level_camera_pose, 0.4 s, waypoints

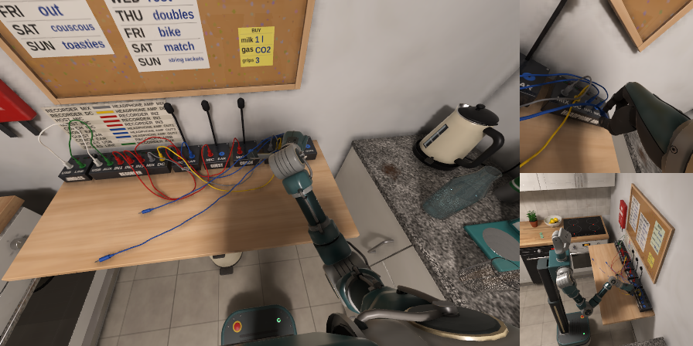R 113 488 487, 23 89 38, 15 -42 89, 0, tips 14 36 124, 16 58 126, 7 44 66, -10 42 59, -21 41 53. Base. Head -7 52. Camera 1528, 0 78 62, 100 0 0
R528622372523589538515458589000t500500500i500500500m500500500r500500500l500500500 B500500500 E500500

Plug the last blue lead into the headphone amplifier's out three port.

R540623376496589545551463578000t501506498i501494498m500500499r500501499
